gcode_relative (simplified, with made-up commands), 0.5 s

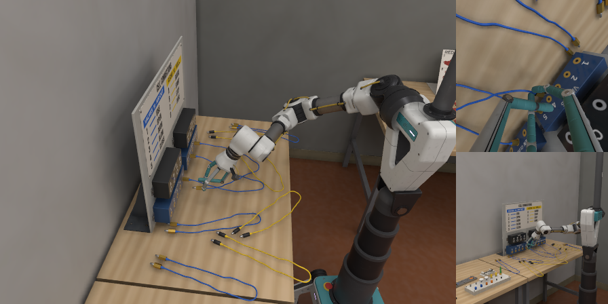R 666 -187 72, 49 -7 -87, 86 -12 50, 24, tips 0 41 169, 7 2 198, -6 2 198. Base. Camera 672 849 1052, -7 -79 -61, -100 6 3

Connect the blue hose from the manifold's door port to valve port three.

G91 G1 X27.9 Y8.9 Z-16.7 A0.0 B0.0 C0.6 S44.2
